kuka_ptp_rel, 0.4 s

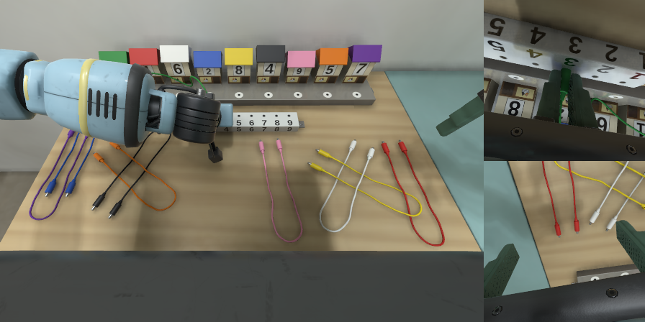R joints 115 77 -61 120 96 -104 38, 427 -391 185, 8 1 -100, -7 100 1, 110. L joints 126 24 -111 111 37 -75 103, 584 76 43, 71 1 -70, -1 100 0, 10. Torso joints 300. Base. Head 0 60. Camera 211 0 443, 50 0 -87, 0 -100 0

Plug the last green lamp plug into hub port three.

R: PTP_REL {A1 0.00, A2 -0.09, A3 -0.02, A4 -0.08, A5 -0.04, A6 -0.03, A7 0.00}
L: PTP_REL {A1 0.06, A2 -0.01, A3 0.86, A4 -1.49, A5 3.27, A6 0.99, A7 -2.30}
L: GRIP(0.0)
